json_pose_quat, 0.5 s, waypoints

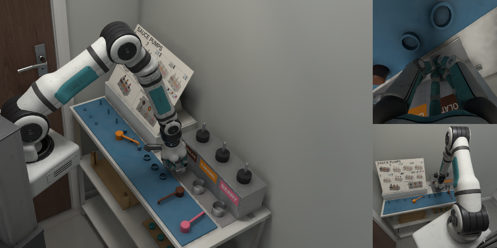R 536 -234 32, 18 -7 -98, 92 -34 19, 1, tips 0 -5 145, 9 -4 145, 6 9 148, -5 9 148, -8 -4 144. Base. Camera -564 -906 1330, 66 39 -64, 57 -82 9
{"arm": {"position": [0.536, -0.234, 0.032], "rotation": [0.080, 0.815, 0.571, 0.055], "gripper": 0.001, "thumb": [0.000, -0.005, 0.145], "index": [0.009, -0.004, 0.145], "middle": [0.006, 0.009, 0.148], "ring": [-0.005, 0.009, 0.148], "little": [-0.008, -0.004, 0.144]}, "base": [0.000, 0.000, 0.000]}

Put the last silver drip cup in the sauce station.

{"arm": {"position": [0.535, -0.234, 0.031], "rotation": [0.076, 0.815, 0.571, 0.054], "gripper": 0.000, "thumb": [0.000, -0.006, 0.145], "middle": [0.006, 0.010, 0.148], "ring": [-0.006, 0.009, 0.148], "little": [-0.009, -0.004, 0.144]}}
